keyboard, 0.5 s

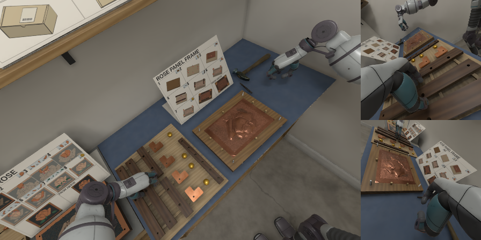R 397 702 643, -1 100 0, -100 -1 1, 11, tips 24 36 133, 26 81 135, 8 54 93. L -273 759 132, 2 100 2, -76 3 -65, 50, tips 21 -23 153, 30 -93 155, 6 -93 154. Base. Camera 1607, -14 84 53, 99 16 0

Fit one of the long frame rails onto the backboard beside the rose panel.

L> a1 f5 s1
